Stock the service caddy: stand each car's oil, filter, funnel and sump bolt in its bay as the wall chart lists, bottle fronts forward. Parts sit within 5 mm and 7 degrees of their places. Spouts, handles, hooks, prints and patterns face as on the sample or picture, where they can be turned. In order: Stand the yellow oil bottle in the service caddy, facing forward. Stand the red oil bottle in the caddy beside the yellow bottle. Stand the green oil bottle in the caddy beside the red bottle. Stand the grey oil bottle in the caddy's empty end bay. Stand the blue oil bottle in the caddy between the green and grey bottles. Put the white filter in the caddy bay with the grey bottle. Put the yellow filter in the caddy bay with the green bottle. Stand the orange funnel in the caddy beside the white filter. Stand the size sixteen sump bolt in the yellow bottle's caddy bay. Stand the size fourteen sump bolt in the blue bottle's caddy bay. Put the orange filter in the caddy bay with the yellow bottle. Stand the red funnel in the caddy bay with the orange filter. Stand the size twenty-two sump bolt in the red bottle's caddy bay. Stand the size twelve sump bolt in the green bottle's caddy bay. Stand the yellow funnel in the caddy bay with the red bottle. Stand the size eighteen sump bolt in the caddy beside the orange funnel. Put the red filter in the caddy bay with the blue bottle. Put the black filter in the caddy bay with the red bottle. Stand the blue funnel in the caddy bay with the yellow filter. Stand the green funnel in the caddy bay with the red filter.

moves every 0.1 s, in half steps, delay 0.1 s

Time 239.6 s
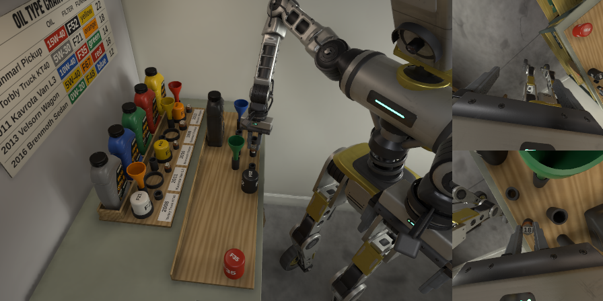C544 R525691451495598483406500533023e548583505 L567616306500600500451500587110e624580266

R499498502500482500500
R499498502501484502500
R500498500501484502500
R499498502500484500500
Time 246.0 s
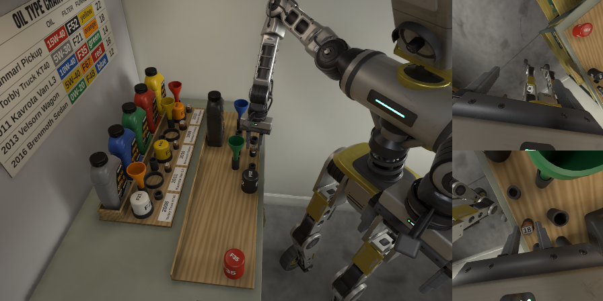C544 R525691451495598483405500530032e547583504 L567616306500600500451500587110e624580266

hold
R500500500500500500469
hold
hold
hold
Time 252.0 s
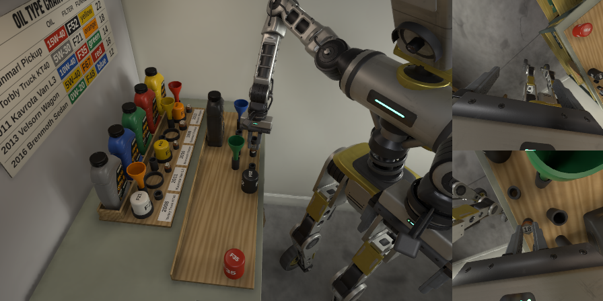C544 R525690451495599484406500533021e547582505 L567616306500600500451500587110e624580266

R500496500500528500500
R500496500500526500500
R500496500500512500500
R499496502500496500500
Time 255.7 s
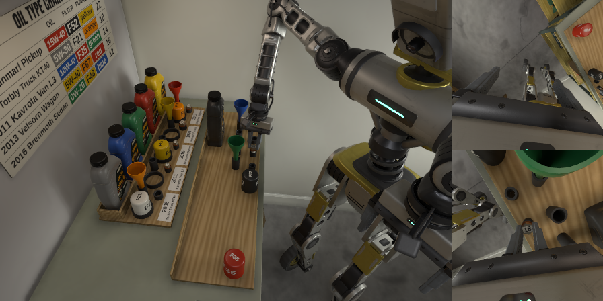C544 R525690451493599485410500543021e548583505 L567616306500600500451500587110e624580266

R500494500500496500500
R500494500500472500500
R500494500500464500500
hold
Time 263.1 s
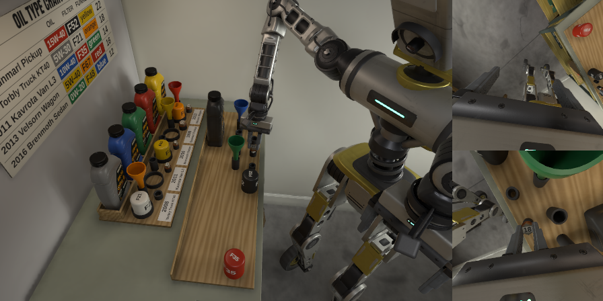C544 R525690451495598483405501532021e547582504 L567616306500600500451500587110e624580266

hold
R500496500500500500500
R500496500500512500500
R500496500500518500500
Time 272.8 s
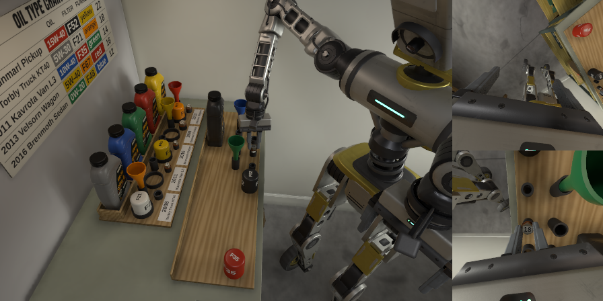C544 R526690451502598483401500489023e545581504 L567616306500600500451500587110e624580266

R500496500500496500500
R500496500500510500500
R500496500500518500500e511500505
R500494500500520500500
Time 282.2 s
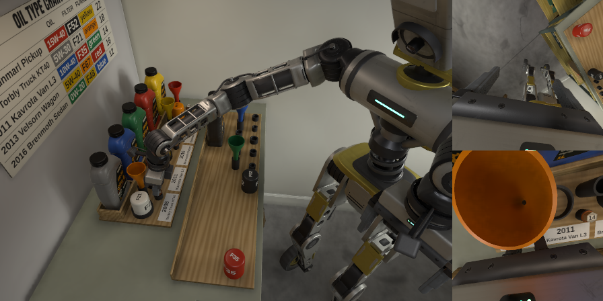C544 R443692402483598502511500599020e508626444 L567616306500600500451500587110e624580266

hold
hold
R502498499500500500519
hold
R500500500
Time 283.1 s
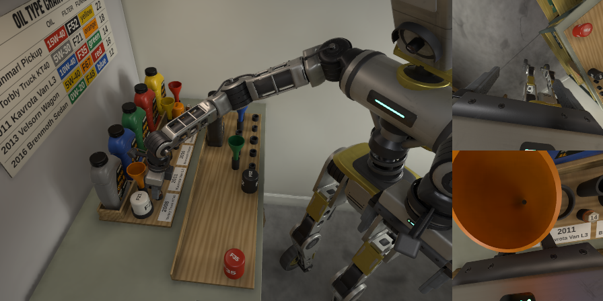C544 R443692402483598502511500599039e508626445 L567616306500600500451500587110e624580266

R501458498
R509450492500506500500
R523450479502514501500
R540458462502522499500
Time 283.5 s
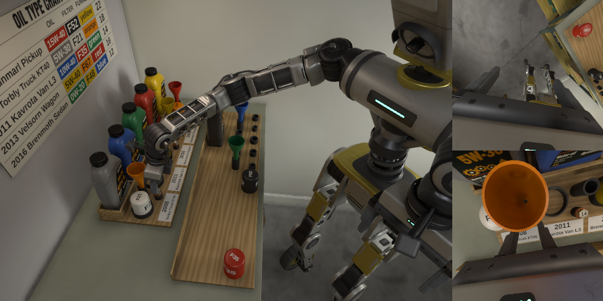C544 R444682400482598503514500599039e507623447 L567616306500600500451500587110e624580266

R556468443504530499500
R565478431504536499500
R571486427504538501500
R573490427504538501500
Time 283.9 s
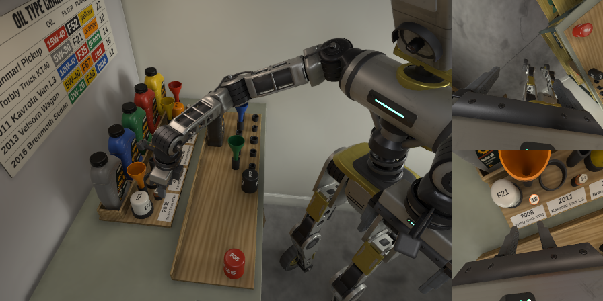C544 R455675389483598509534498594039e507623442 L567616306500600500451500587110e624580266

R573492427504538501500
R571490427505538504500
R571490425505538505500e505494433
R573492425505538505500e502478434
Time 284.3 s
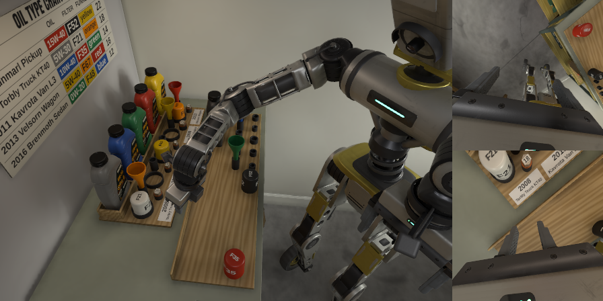C544 R471673373485597517560496580039e508626429 L567616306500600500451500587110e624580266

R573494427505536504500e506474429
R573498427505536505500e511476424
R571502427504538507500e522482423
R568506430504536507500
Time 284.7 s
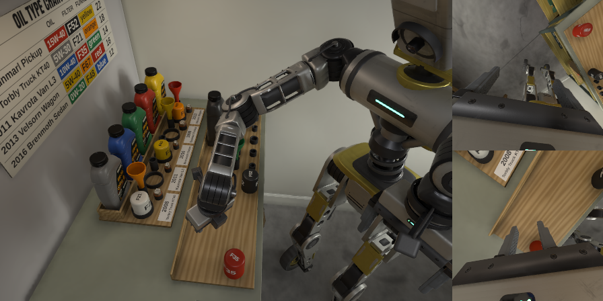C544 R487672356486596524580496560039e509621413 L567616306500600500451500587110e624580266

R564512435504534507500
R552518448503528505500
R533518466501518504500
R518514482501510502500
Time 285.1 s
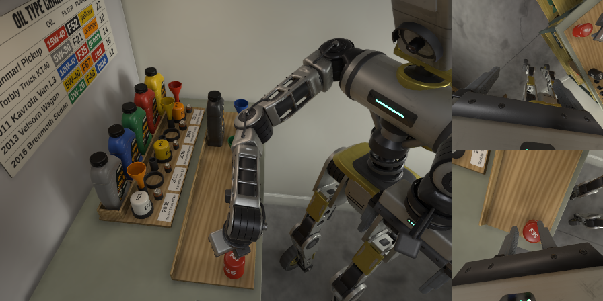C544 R501674342488594531592499538039e518620396 L567616306500600500451500587110e624580266

R506506493
hold
hold
hold
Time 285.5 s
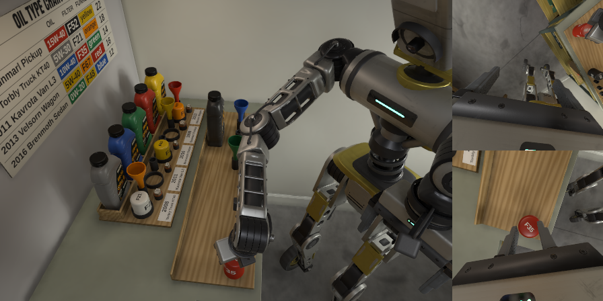C544 R503676340488594532594500534039e520621393 L567616306500600500451500587110e624580266

R500500500500500500533
hold
hold
hold
hold
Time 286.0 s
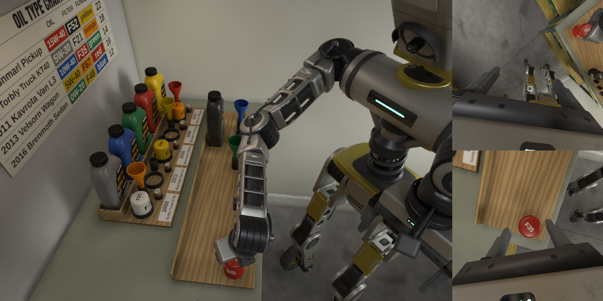C544 R503676340488594532594500534072e520621393 L567616306500600500451500587110e624580266

R499506502
R501514502
R501524502
R501532502
R501536502
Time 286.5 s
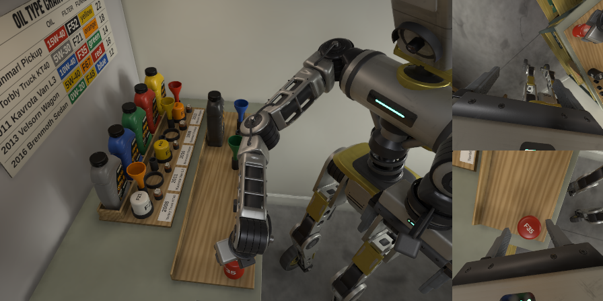C544 R503679340488594532594500534072e521622393 L567616306500600500451500587110e624580266

R500538500
R500536500
R501532498
R501522498
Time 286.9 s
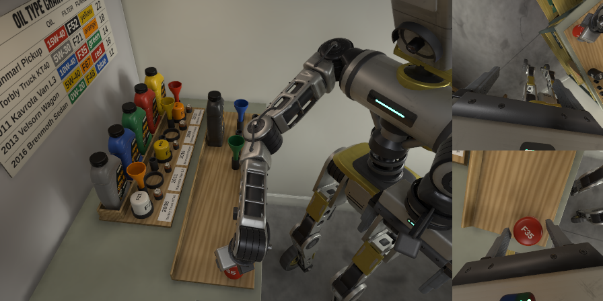C544 R503687340489594533594500534072e523625393 L567616306500600500451500587110e624580266

R500514500
hold
hold
hold
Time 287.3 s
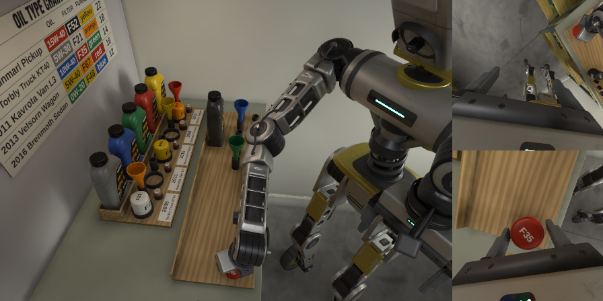C544 R503691340488594533594500534072e524626392 L567616306500600500451500587110e624580266

R500500500500500500460
R500500500500500500460
R500500500500500500460
R500500500500500500490
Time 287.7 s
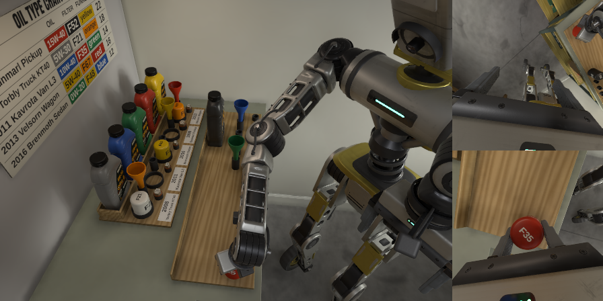C544 R503691340488594532594500534055e524626392 L567616306500600500451500587110e624580266

R499496502500500500490
R499486502500500500490
R494474513498492499500
R486464534500480500500
R475462559500464500500
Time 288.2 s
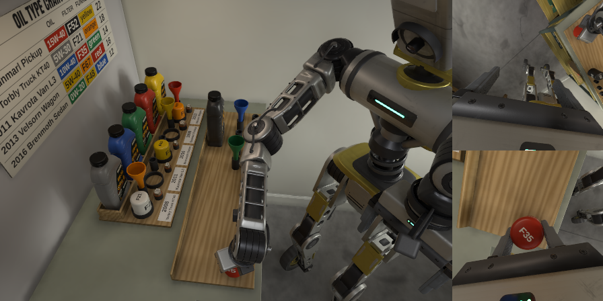C544 R503688341488594532593500537055e522626394 L567616306500600500451500587110e624580266

R465466579500450500500
R457474592502444501500
R452478595502442501500
R446480593500440500500
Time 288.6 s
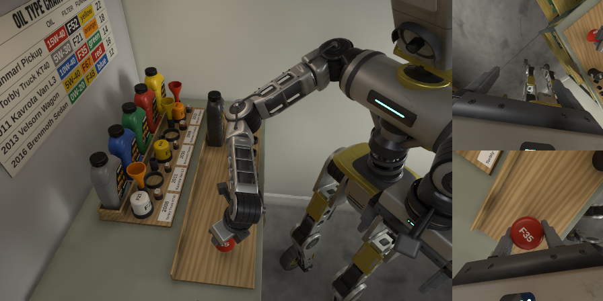C544 R494681360475594524571501570055e508623423 L567616306500600500451500587110e624580266

R445484590501440498500
R442486587502440501500
R438486584502440501500
R437488584500442500500
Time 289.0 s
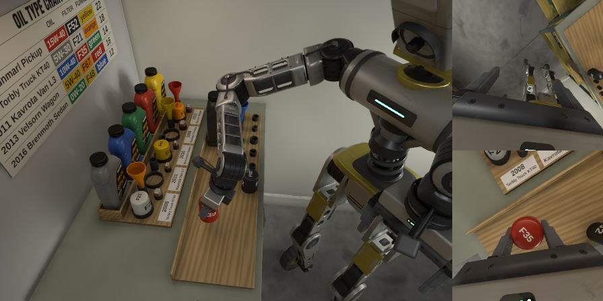C544 R483678378468594512537501593055e505618443 L567616306500600500451500587110e624580266

R435492581500442500500
R431494580502440501500
R428494577501440502500
R427496575499440502500
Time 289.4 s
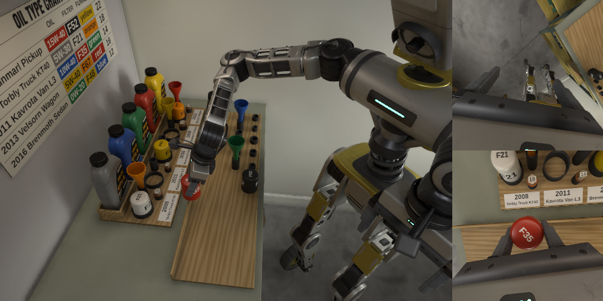C544 R468676396466594498493500600055e509611465 L567616306500600500451500587110e624580266

R425502572499438502500
R423506565501440502500
R422512555501444502500
R423516538501446502500
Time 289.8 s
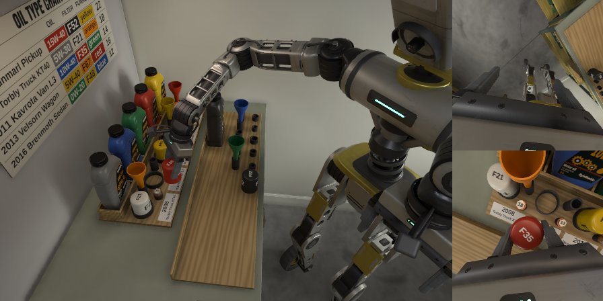C544 R452677412470594482449500586055e513608475 L567616306500600500451500587110e624580266

R430520520502450501500
R446520507502462501500
R475510501501480502500
hold
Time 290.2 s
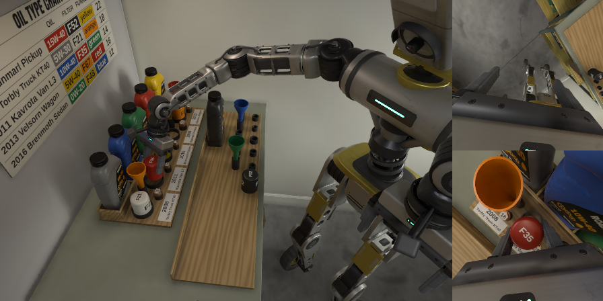C544 R436682418479594473422500562055e509612466 L567616306500600500451500587110e624580266

hold
R500498500500500500500
hold
hold
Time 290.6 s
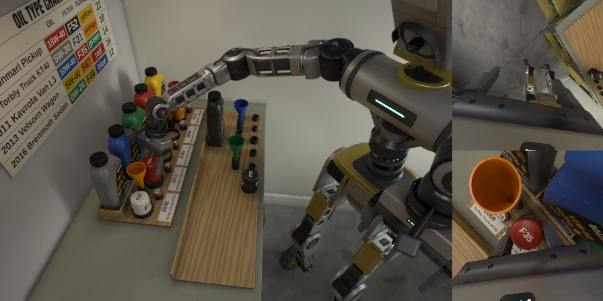C544 R436682418478594473421500561055e509612466 L567616306500600500451500587110e624580266

R502504499
R501514498
R501524498500498500500
R501530498
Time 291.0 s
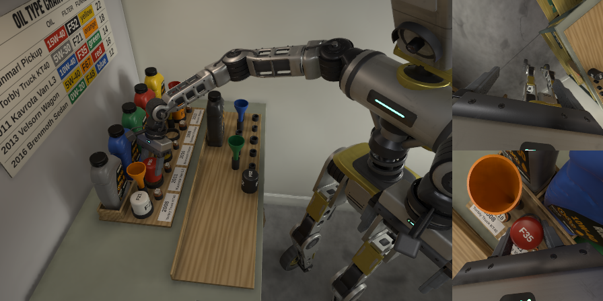C544 R436685418479594473421500561055e509614465 L567616306500600500451500587110e624580266

R500526500
R502516501
R500506500
R501500498
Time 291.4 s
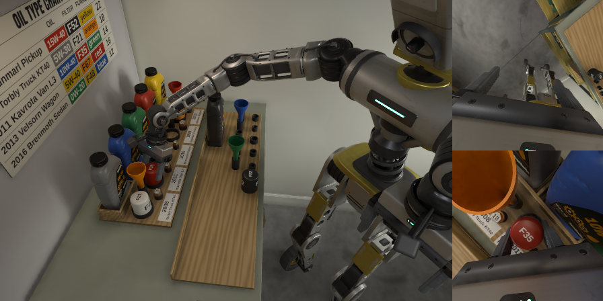C544 R436690418479594473420500561055e509616463 L567616306500600500451500587110e624580266

hold
hold
R500500500500500500517
hold
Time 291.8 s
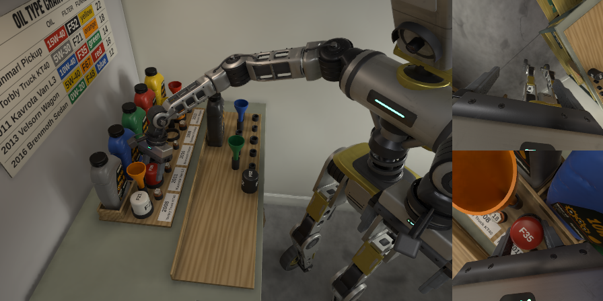C544 R436690418479594473420500561055e509616463 L567616306500600500451500587110e624580266

hold
hold
hold
R502492501
R502480501
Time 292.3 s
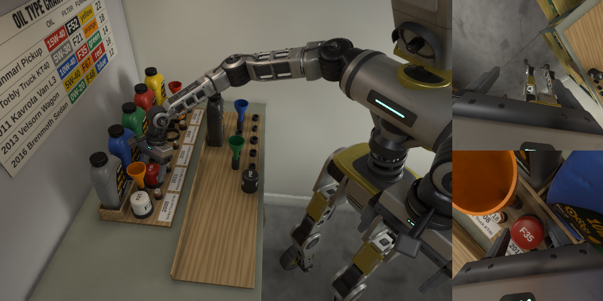C544 R436690417479594473420500561072e509616463 L567616306500600500451500587110e624580266

R500462500
R499450502
R504442501500498500500
R513442499504494499500
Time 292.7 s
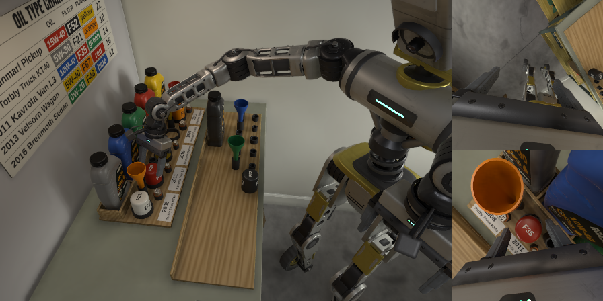C544 R436681418479594473420500560072e509612466 L567616306500600500451500587110e624580266

R536450498512486501500e506466529
R563462497520476504500
R588478496524468505500
R602490494528464504500
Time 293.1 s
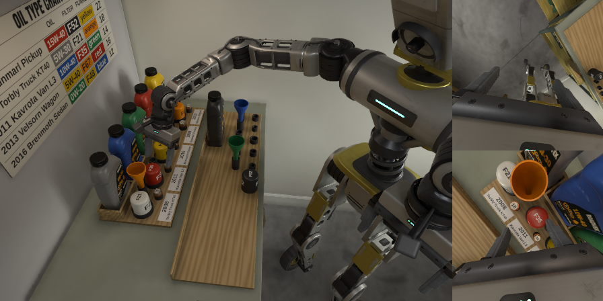C544 R446671417480596480413492548072e511605473 L567616306500600500451500587110e624580266

R610498494529464502500
R610498492529462500500
R610500494530462498500
R610502494528462498500
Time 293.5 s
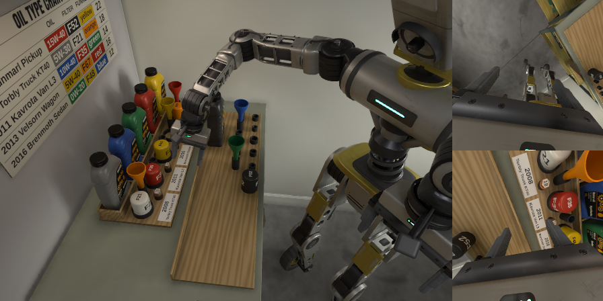C544 R470670416481598496403482519072e515603479 L567616306500600500451500587110e624580266

R610504494528462496500
R610504494529462494500
R610508492529462492500e480506469
R608512493530462490500
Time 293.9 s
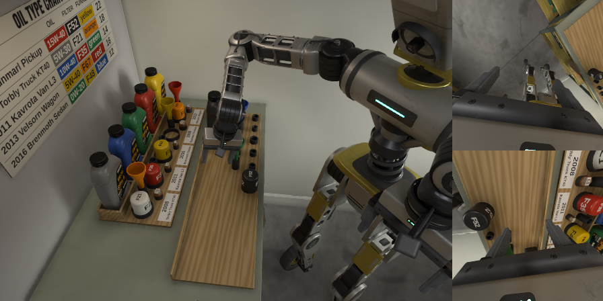C544 R495670414482598512402484487072e514603479 L567616306500600500451500587110e624580266

R602518494528464489500
R591524495524468488500
R565524498519476491500
R538520498512486495500
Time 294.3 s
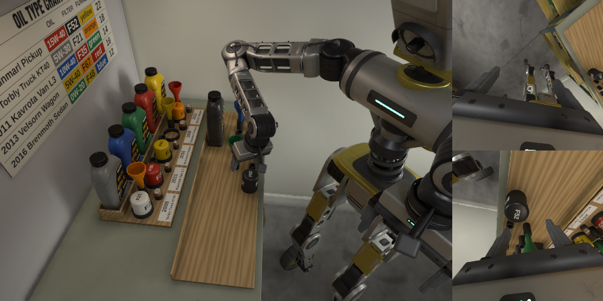C544 R515674413484595527409496460072e509607468 L567616306500600500451500587110e624580266

R517512499505494497500
R504504499501498498500
hold
hold
R499506498
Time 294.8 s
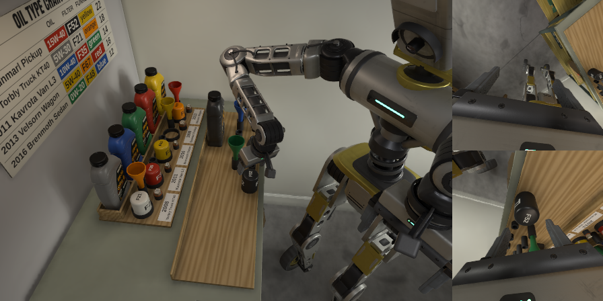C544 R519677413484594530411499455072e508610464 L567616306500600500451500587110e624580266

R497516497
R499530498
R499540498
R498542499
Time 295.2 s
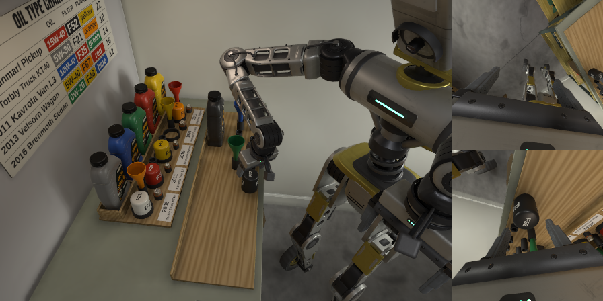C544 R518680412485594530411500455072e508612463 L567616306500600500451500587110e624580266

R500542500
R500534500
R500524500
R500512500
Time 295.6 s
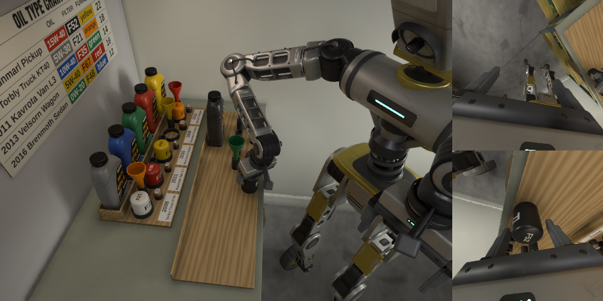C544 R518690412485594530411500455072e508616462 L567616306500600500451500587110e624580266

hold
R500500500
hold
R500500500500500500460
R500500500500500500460
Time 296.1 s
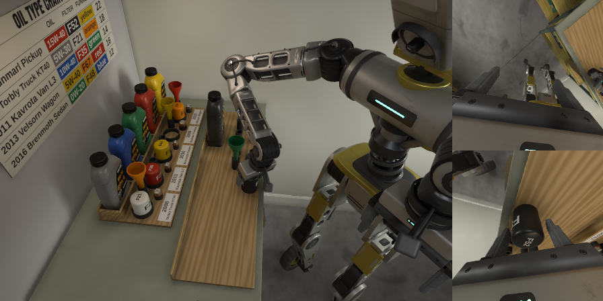C544 R518691412485594530411500455072e509616462 L567616306500600500451500587110e624580266

R500500500500500500460
R500500500500500500490
R500498500500500500490
R498492499500500500490
R494482500
R475470501
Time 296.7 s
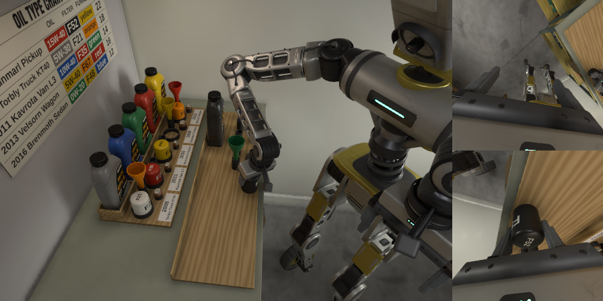C544 R518690412485594530411500455056e509616462 L567616306500600500451500587110e624580266

R450462500
R423464507
R406470517500502500500
R402474530e506466529
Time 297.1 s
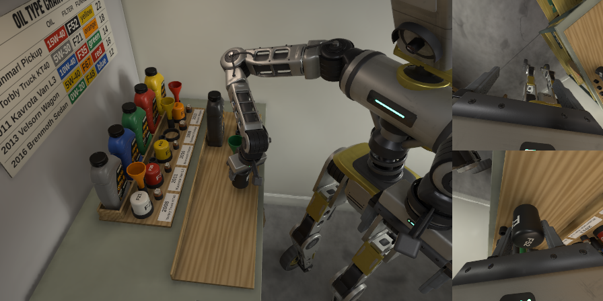C544 R508683413485594530411500455056e508611465 L567616306500600500451500587110e624580266

R404476543499502502500e510468532
R411480558
R418482568501502502500
R424486576
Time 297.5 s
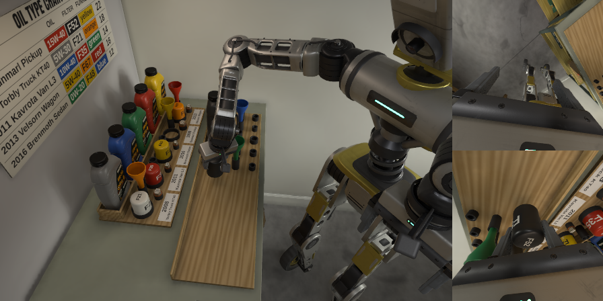C544 R487679423485594530410500457056e511604473 L567616306500600500451500587110e624580266

R431490582500502500500
R435492588500502500500
R439496591
R443500592499502502500
